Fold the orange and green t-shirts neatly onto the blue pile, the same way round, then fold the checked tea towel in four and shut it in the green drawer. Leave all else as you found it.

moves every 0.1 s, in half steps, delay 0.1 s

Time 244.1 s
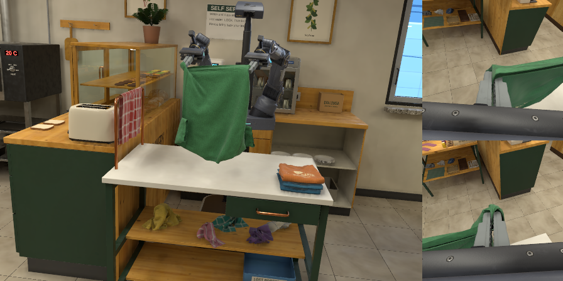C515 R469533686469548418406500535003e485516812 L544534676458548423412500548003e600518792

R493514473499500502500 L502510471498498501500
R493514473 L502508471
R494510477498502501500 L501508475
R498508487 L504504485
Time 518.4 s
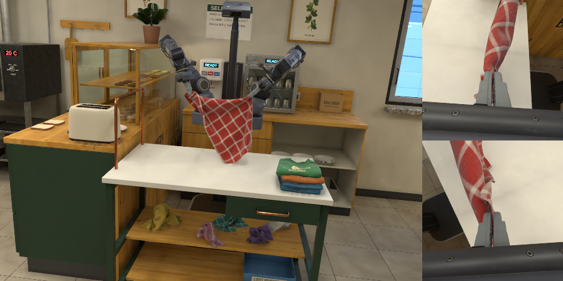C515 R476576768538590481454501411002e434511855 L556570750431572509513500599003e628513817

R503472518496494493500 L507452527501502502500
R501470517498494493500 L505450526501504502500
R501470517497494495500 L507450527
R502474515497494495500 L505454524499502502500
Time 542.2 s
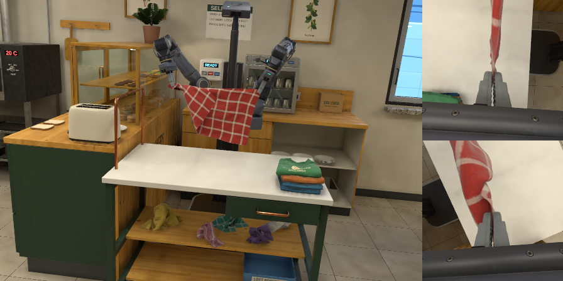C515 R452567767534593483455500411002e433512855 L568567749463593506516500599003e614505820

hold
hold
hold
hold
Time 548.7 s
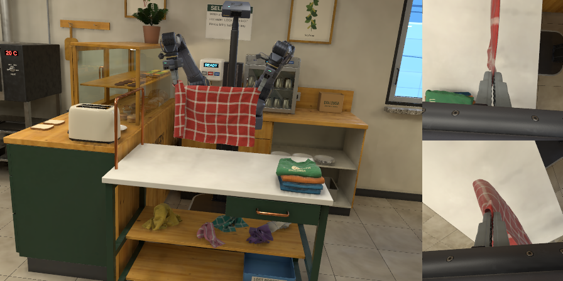C515 R457562752519598498563489577002e450510831 L566562735463593506515500599003e609510808

R503498497503528503500 L499498498
R502498501501512502500
L501498502
hold
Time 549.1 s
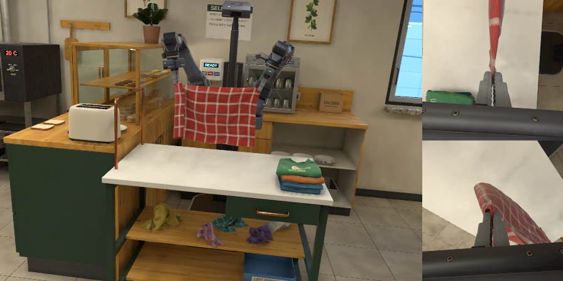C515 R457562751517599497574489566002e452509831 L566562734463593506515500599003e609511807

hold
hold
hold
R501498504
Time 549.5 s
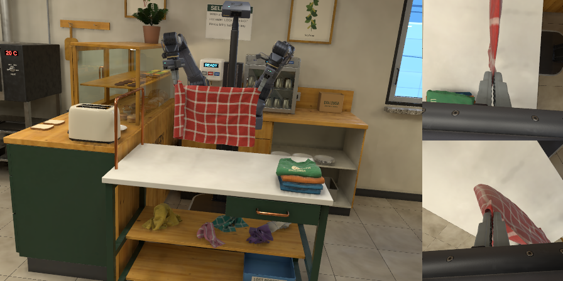C515 R457562751517599498574489566002e452509831 L566562734463593506515500599003e609511807

hold
hold
hold
hold
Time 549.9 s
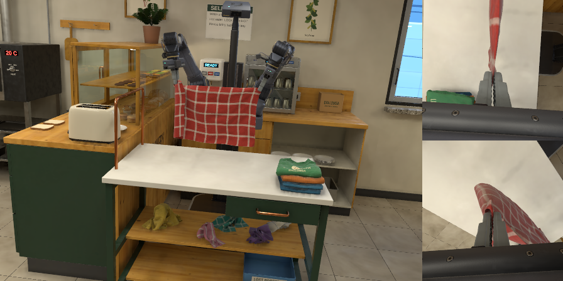C515 R457562751517599498574489566002e452509831 L566562734463593506515500599003e609511807

hold
hold
hold
hold
hold
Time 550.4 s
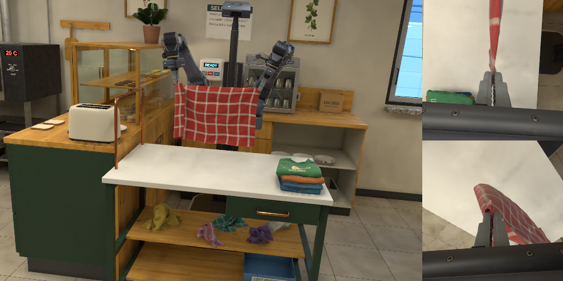C515 R457562751517599498574489566002e452509831 L566562734463593506515500599003e609511807

hold
hold
hold
hold
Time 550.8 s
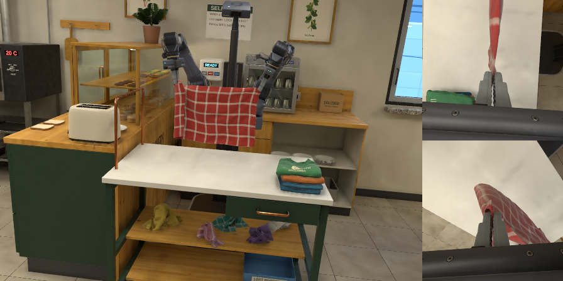C515 R457562751517599498574489566002e452509831 L566562734463593506515500599003e609511807

hold
hold
hold
hold
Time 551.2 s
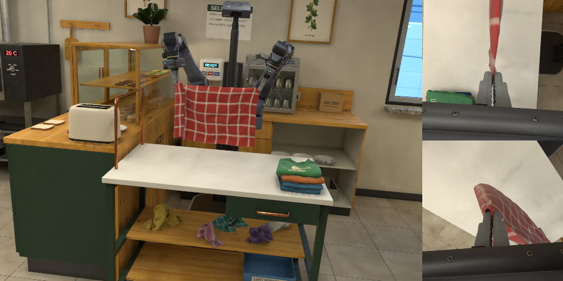C515 R457562751517599498574489566002e452509831 L566562734463593506515500599003e609511807

hold
hold
hold
hold
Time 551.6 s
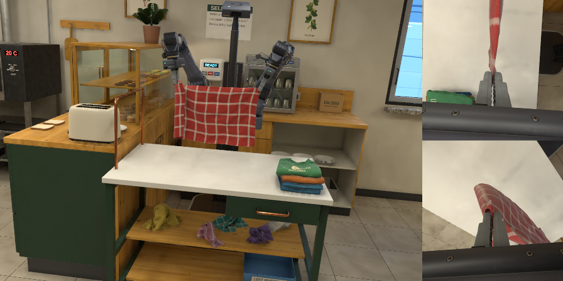C515 R457562751517599498574489566002e452509831 L566562734463593506515500599003e609511807

hold
hold
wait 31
R496504484494500500500 L497502482494500498500
R493508465489502503500 L496508463488500497500
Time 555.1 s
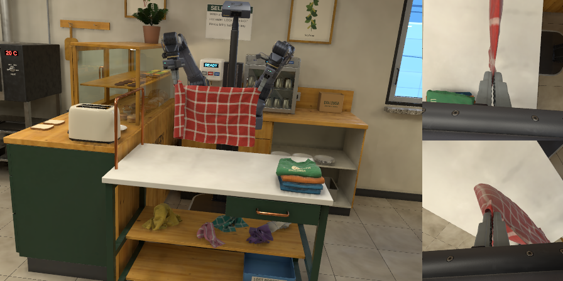C515 R457562750517599497574489566002e452509831 L566562734463593505515501599003e609511807

R492512456488502505500 L494512457487498494500
R494510457486500504500 L494510457485498494500
R493508459486500504500 L494510457485498494500
R491508458486500504500 L493510459485500494500
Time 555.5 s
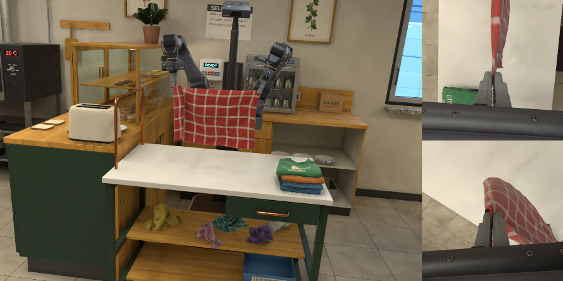C515 R455564741514598488575498567002e452511827 L564564724467594496515510598003e606513803

R492510456486500504500 L496510457485500494500
R492510456486500504500 L496510457485498496500
R493510459487500502500 L495508459487498496500
R493508460487502502500 L495508459487500496500
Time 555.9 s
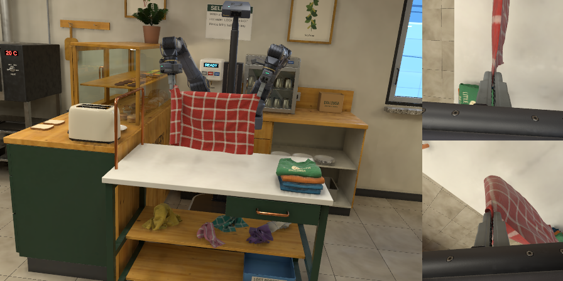C515 R453567731511597479574506567002e452514822 L563567714470594485515520597003e603516798

R492508462486502504500 L495508461486500498500
R494508463486500504500e495518482 L496508463485498500500
R495508465487500502500 L498508464487498501500
R495508465487500501500 L495508465487500501500
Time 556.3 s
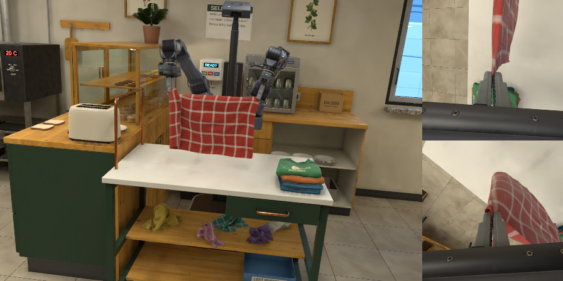C515 R452569721509594468575515565002e452518818 L561569704472593475514530594003e600520794

R495508465487500502500 L495508465487500502500
R495506465487500502500 L495508465487500502500
R495506465487500502500 L497508466487500502500
R493508465487500502500 L496508463487500501500
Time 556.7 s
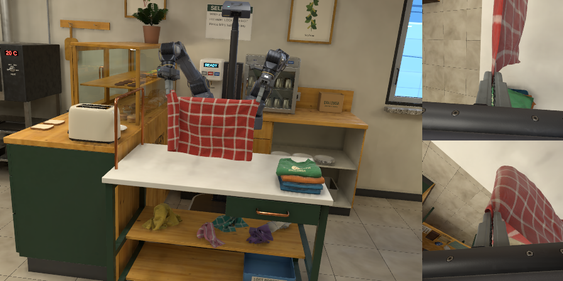C515 R451571714508592461574521564002e452520816 L560571697470590468514538592003e599522792

R493508465487500502500 L496508463487500501500
R495508465489502501500 L495508465487500502500
R495506465487502502500 L497506466487500502500
R497506468487500502500 L497506468487500501500
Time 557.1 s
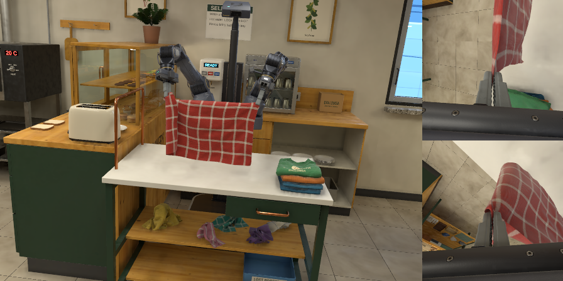C515 R449574704506587452574528561002e452525811 L559574687469586459514547587003e597527788

R497502482 L497504482
R497500495
hold
R501498504
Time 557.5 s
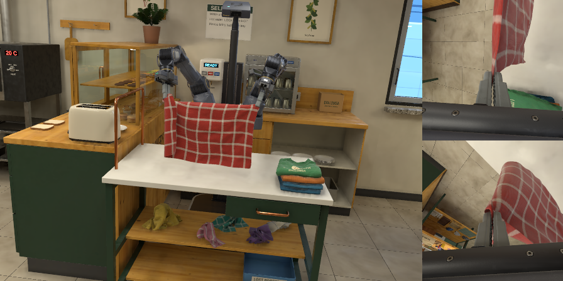C515 R449574701506586449574530560002e452526810 L558574684469584456514549586003e597528787

hold
L501498502
hold
hold
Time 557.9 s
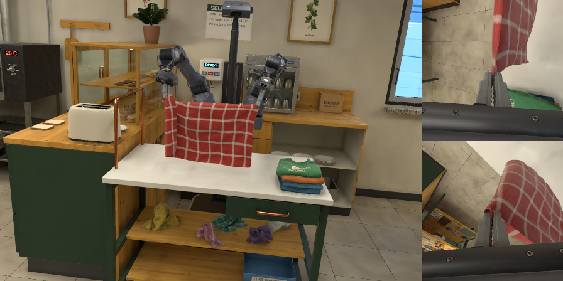C515 R449574702506586449574530560002e452526810 L558574685469584456514549586003e597528787

hold
hold
hold
hold
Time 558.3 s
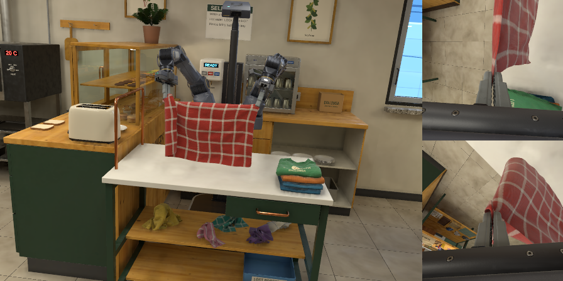C515 R449574702506586449574530560002e452526810 L558574685469584456514549586003e597528787

hold
hold
hold
hold
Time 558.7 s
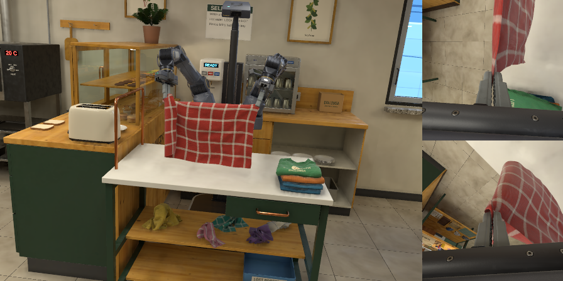C515 R449574702506586449574530560002e452526810 L558574685469584456514549586003e597528787

hold
hold
hold
hold
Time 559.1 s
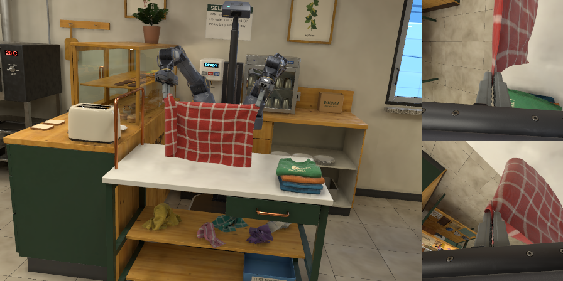C515 R449574702506586449574530560002e452526810 L558574685469584456514549586003e597528787

hold
hold
hold
hold
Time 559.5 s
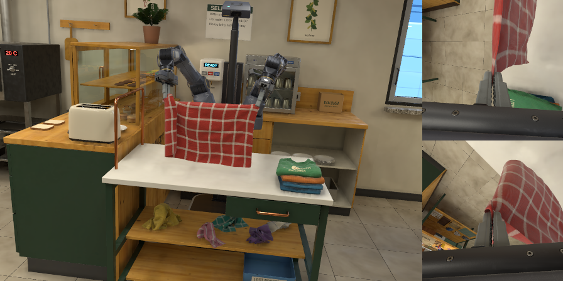C515 R449574702506586449574530560002e452526810 L558574685469584456514549586003e597528787

hold
hold
hold
hold
